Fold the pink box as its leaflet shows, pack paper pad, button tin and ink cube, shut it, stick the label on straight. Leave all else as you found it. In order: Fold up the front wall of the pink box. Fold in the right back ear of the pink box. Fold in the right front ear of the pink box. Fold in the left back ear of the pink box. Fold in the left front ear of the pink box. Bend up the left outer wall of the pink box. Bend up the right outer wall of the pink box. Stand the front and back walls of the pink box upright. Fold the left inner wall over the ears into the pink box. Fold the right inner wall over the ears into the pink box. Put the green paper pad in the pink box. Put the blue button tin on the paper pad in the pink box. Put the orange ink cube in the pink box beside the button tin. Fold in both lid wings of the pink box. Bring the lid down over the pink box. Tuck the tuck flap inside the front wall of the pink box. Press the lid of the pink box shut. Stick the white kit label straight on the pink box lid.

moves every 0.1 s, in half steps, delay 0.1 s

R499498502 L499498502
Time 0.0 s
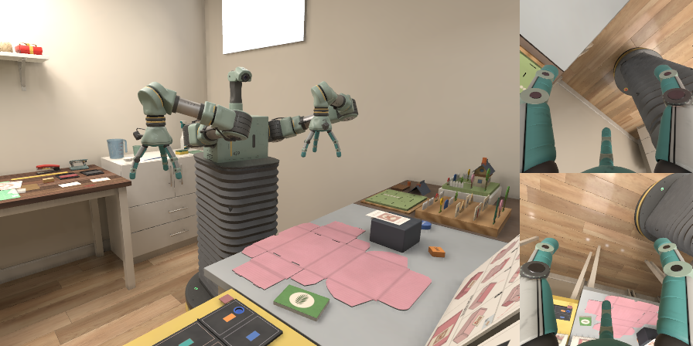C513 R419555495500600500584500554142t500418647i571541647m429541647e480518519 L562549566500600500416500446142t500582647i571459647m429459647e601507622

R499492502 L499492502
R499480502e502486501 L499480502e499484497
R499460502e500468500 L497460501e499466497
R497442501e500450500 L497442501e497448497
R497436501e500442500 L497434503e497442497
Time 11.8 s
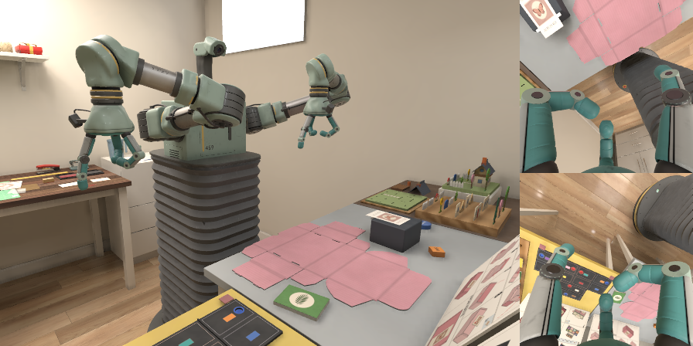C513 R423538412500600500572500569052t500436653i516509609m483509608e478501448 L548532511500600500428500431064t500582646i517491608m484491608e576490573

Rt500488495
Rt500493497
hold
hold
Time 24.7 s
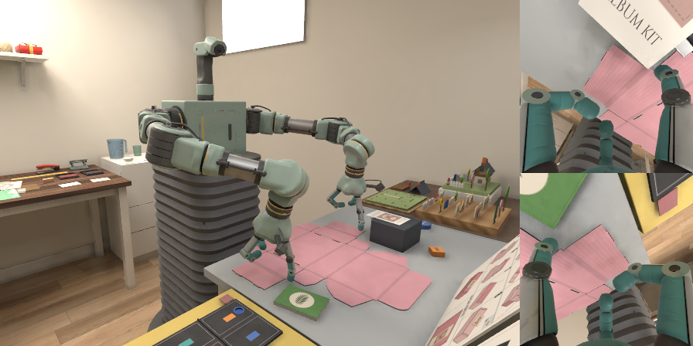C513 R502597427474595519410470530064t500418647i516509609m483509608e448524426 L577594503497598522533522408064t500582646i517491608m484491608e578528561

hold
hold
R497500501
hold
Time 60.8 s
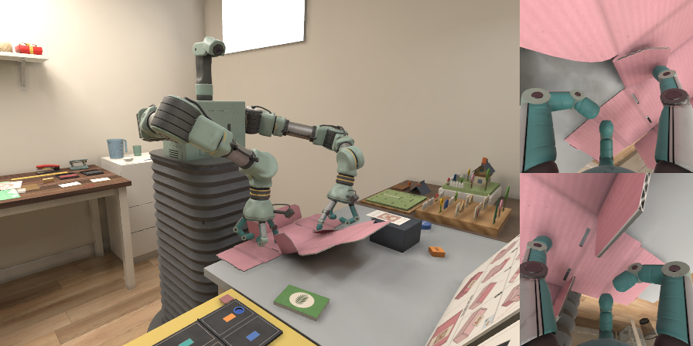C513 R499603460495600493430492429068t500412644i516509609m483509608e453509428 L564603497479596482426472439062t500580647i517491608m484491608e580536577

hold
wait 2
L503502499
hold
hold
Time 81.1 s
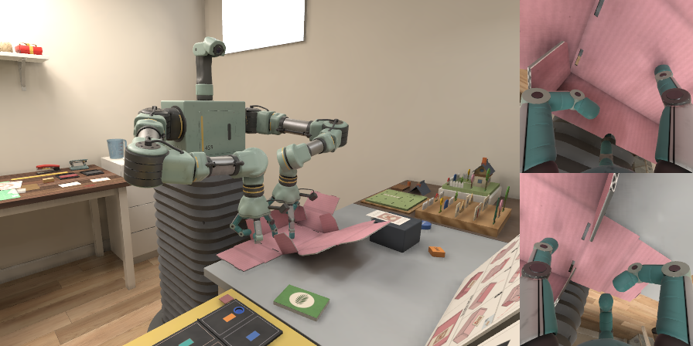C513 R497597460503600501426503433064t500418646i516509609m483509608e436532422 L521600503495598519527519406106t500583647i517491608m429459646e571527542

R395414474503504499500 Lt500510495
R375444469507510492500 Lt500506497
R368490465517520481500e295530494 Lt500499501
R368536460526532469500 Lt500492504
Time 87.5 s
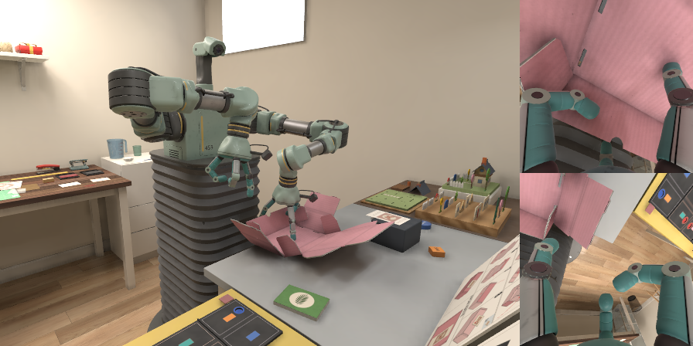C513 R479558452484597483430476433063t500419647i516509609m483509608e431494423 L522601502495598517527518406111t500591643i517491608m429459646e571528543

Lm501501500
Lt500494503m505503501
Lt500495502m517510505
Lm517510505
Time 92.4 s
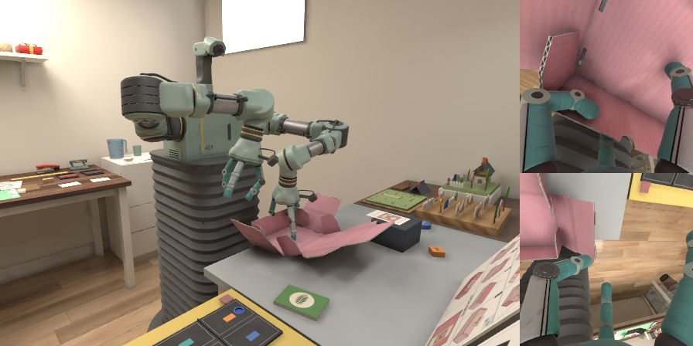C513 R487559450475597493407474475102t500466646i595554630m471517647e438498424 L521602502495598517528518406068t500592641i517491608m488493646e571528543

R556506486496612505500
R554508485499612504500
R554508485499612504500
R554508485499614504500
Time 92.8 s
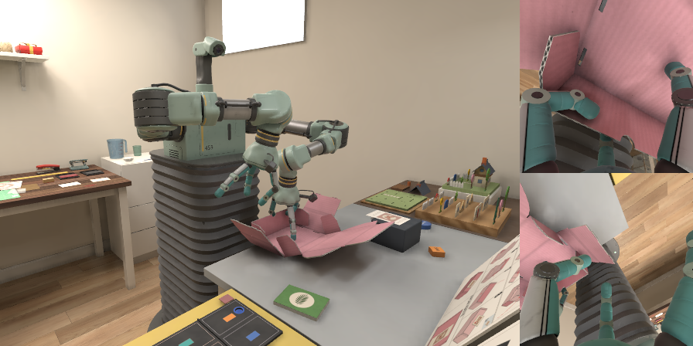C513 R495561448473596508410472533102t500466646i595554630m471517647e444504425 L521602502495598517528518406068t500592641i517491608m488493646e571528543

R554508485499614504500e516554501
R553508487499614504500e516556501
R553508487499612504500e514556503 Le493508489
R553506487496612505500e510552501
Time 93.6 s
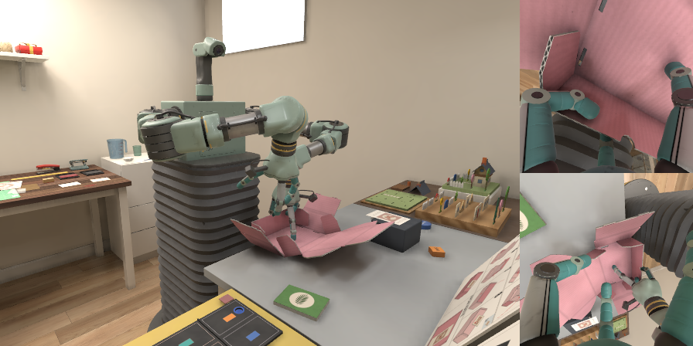C513 R513564444494596528501472596102t500466646i595554630m471517647e447520425 L521602502495598517528518406067t500592641i517491608m488493646e571528543

R525590519502544505500
R515592524504520506500
R506566519
hold
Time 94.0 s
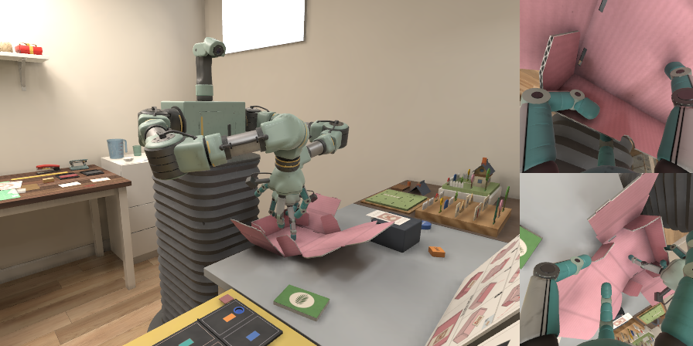C513 R518575445500595530532471590102t500466646i595554630m471517647e448531427 L521602502495598517528518406067t500592641i517491608m488493646e571528543

hold
hold
hold
R501520509494500504500
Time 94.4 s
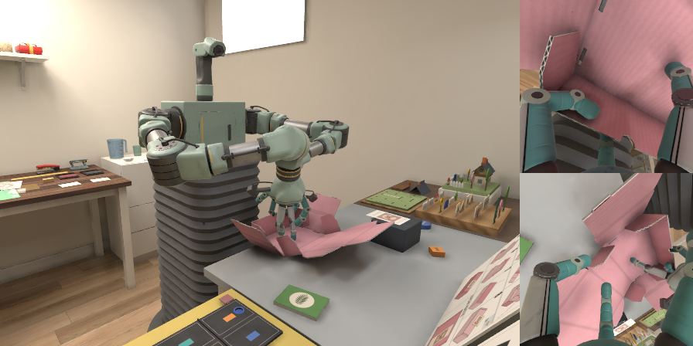C513 R518579447500595531533471590102t500466646i595554630m471517647e449533427 L521602502495598517528518406067t500592641i517491608m488493646e571528543

R503540516491502507500
R504552520491502507500
R502552520
R500548517497500503500
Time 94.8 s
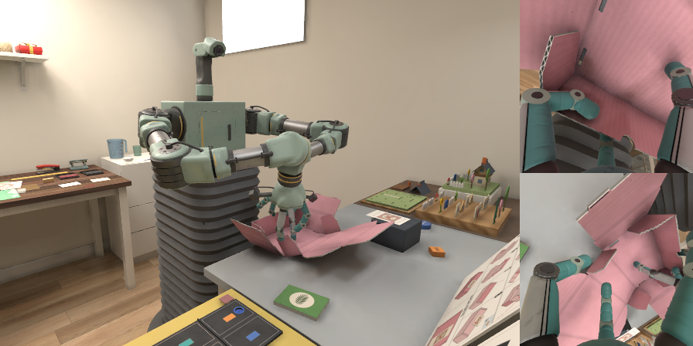C513 R518584448497596528535475590102t500466646i595554630m471517647e450535428 L521602502495598517528518406067t500592641i517491608m488493646e571528543

R497544514
R499532510
hold
hold
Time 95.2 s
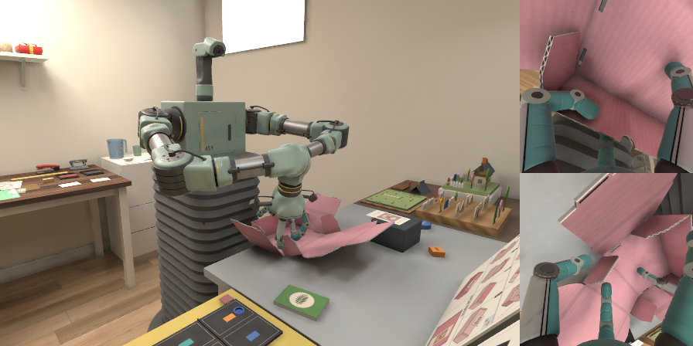C513 R518591450496596527535476591102t500466646i595554630m471517647e451540430 L521602502495598517528518406067t500592641i517491608m488493646e571528543

hold
R499500502
hold
Rt500510500m509495500
Rt500511502m508495501
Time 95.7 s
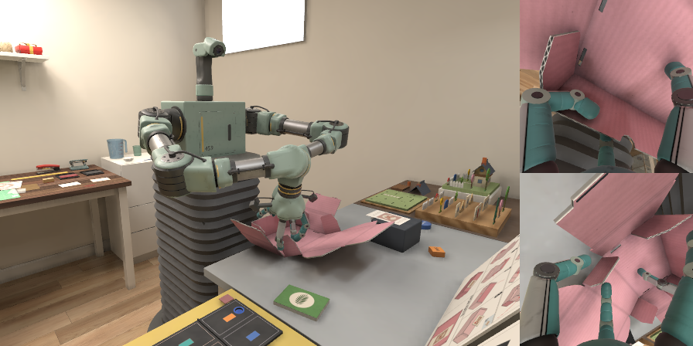C513 R518592451496596527535476591099t500468647i595554630m472516647e451540430 L521602502495598517528518406067t500592641i517491608m488493646e571528543

Rt500511502m509495500
Rt500513500m510494499
Rt500516497m511494498
Rt500518495m511494497
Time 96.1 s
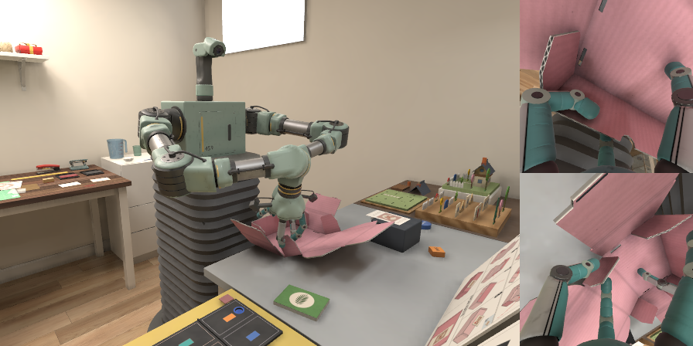C513 R518592451496596527535476591082t500483648i595554630m482510647e451540430 L521602502495598517528518406067t500592641i517491608m488493646e571528543

Rt500514495m511493496
Rt500508497m511493495
Rt500509496m511492495
Rt500512494m510492494
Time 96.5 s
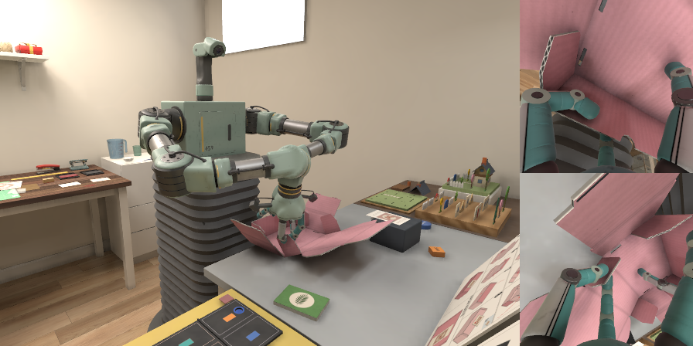C513 R518592451496596527535476591068t500495645i595554630m491507645e451540430 L521602502495598517528518406067t500592641i517491608m488493646e571528543

Rt500514493
Rt500515491
hold
Rt500513490
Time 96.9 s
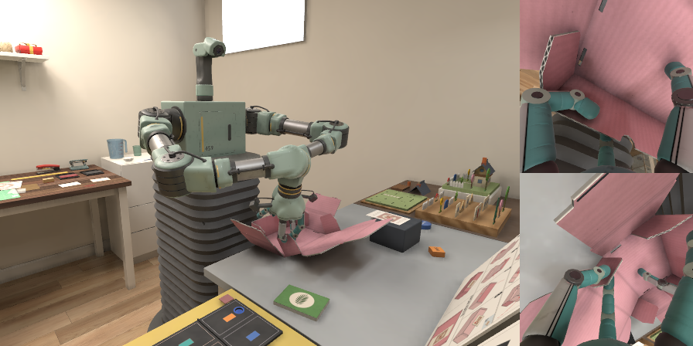C513 R518592451496596527535476591066t500499644i595554630m491510646e451540430 L521602502495598517528518406067t500592641i517491608m488493646e571528543

hold
hold
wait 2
R498494499
hold
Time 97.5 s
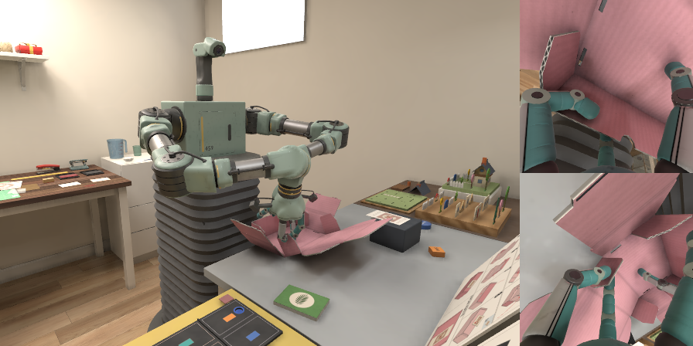C513 R518592451496596527535476591066t500499643i595554630m491510646e451540430 L521602502495598517528518406067t500592641i517491608m488493646e571528543

hold
hold
R494494511494502504500
R490494522488504511500
R484496533483506513500e522494510
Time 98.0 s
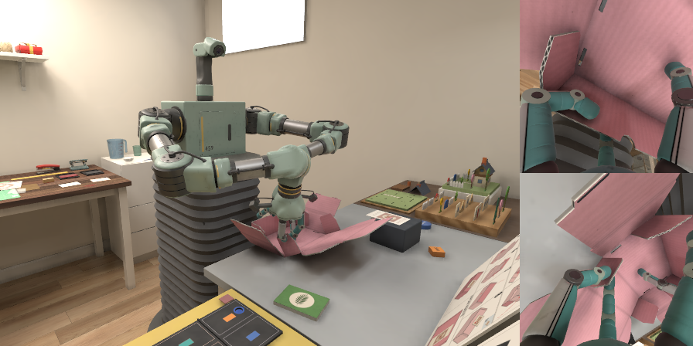C513 R518592451496596526535477591066t500499643i595554630m491511646e451540430 L521602502495598517528518406067t500592641i517491608m488493646e571528543

R483498536483510513500e518500510
R482502538482512511500
R481506536482514509500
R479512535482512502500
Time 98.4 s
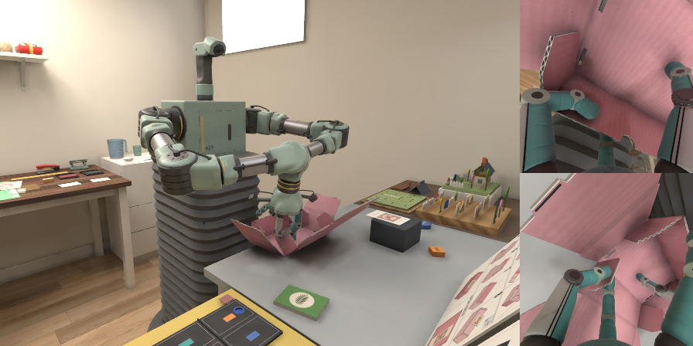C513 R516592455491598518540488591066t500500643i595554630m491511646e453540431 L521601502495598517528518406067t500592641i517491608m488493646e571528543

R478514533482510496500
R475518529481506487500
R476520526479504482500
R478520522476502477500e472508488
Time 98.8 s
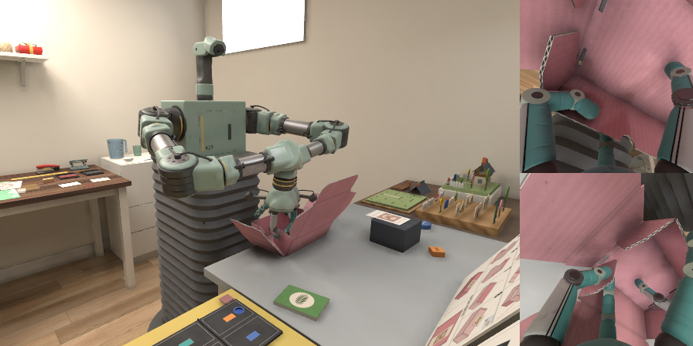C513 R513594460494600507545497589066t500500642i595554630m491511646e451543431 L521602502495598517528518406067t500592641i517491608m488493646e571528543

R480520521476500477500e475498487
R481520517477500475500e477490486
R484520516478500478500e482492490
R488516511484500484500t500498500i498499502e488492492
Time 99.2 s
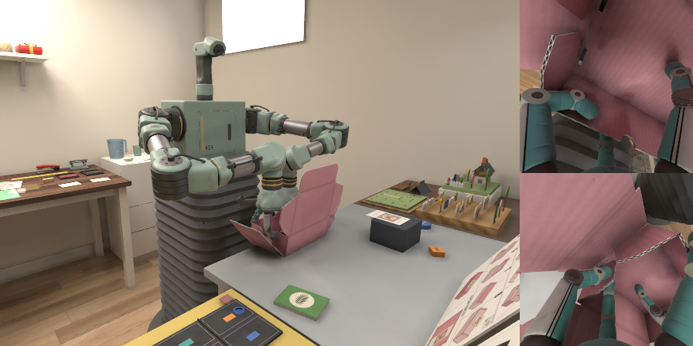C513 R511596462505600495546502589067t500500642i596555628m491511646e448542429 L521602502495598517528518406067t500592641i517491608m488493646e571528543

R491510507491500490500t500497500i497499503
Rt500497500i496498504
Rt500502499i495498505
Rt500507497
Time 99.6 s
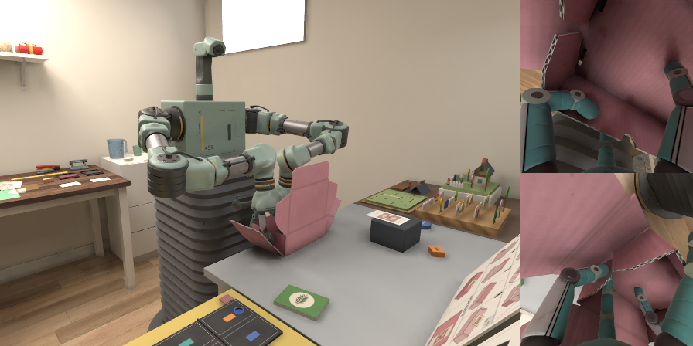C513 R509598463513598488546505589068t500494644i595555629m491507645e446541428 L521602502495598517528518406067t500592641i517491608m488493646e571528543

Rt500513495
hold
hold
Rt500504497i502500498
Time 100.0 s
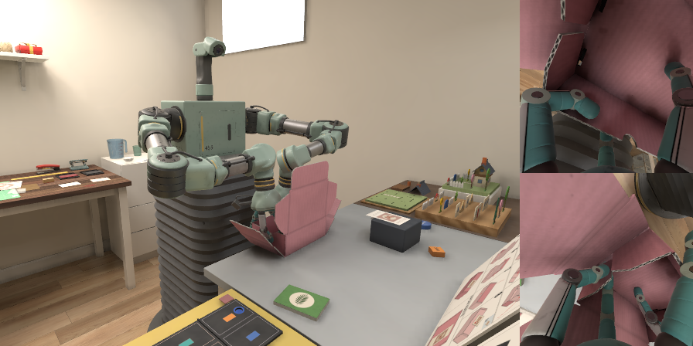C513 R509598463513598488546505589066t500497644i594555631m491509646e446541428 L521602502495598517528518406067t500592641i517491608m488494646e571528543

Rt500504495i502499498
Rt500505494i492494508
Rt500507493i488493510
R499502502t500510493i490494508
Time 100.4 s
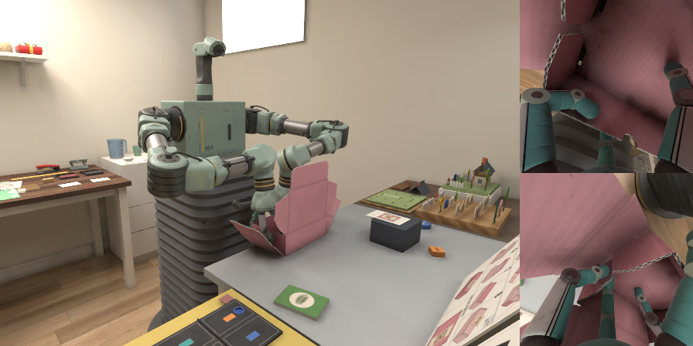C513 R509598463513598488546505589066t500496643i594553630m491508645e446541428 L521602502495598517528518406067t500592641i517491608m488493646e571528543

Rt500512494i494497504m510491493
Rt500514495i499500501m510490494
Ri500502500m509490494
Rt500511494
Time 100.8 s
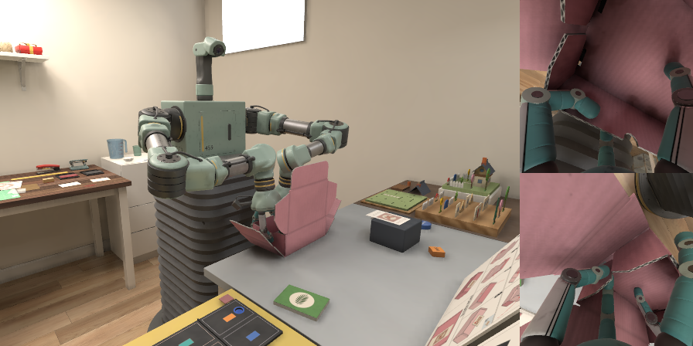C513 R510598463513598488546505589061t500498643i588550635m491509645e446541428 L522601502495598517527518406066t500592641i517492608m489494646e571528543

hold
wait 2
Lm493496499
Lm491495501
Lm484491505
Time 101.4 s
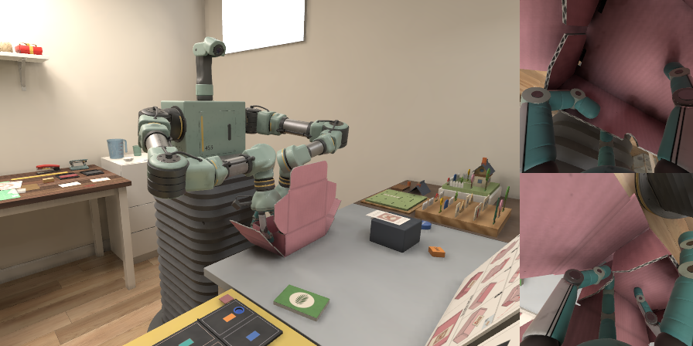C513 R510598463513598488546505589063t500499644i590552634m491510646e446541428 L522601502495598517527518405068t500591641i517492608m487492645e571528543

Lm484491505
Lm484491504
Lm483490502
Lm483490501
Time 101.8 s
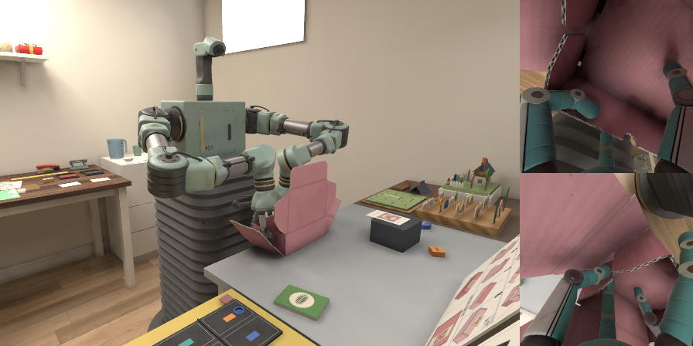C513 R510598463513598488546505589063t500499643i590552634m491510646e446541428 L522601502495598517527518405082t500591642i517491608m468482651e571528543

Lm483490500
Lm483490498
hold
hold
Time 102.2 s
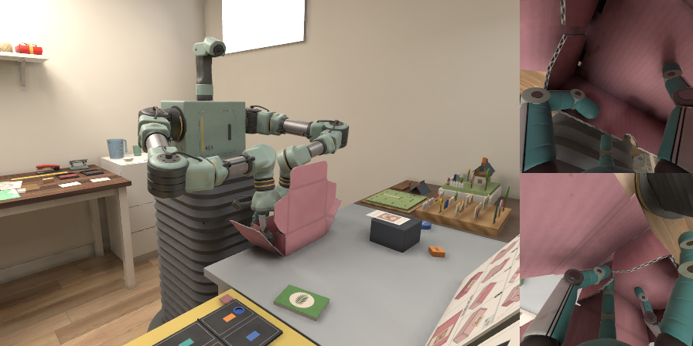C513 R509598463513598488546505589063t500499643i590552634m491510646e446541428 L522602502495598518527518406098t500590642i517491608m446469650e571528542

Lm489494498
hold
Lm492495498
Lm493496498
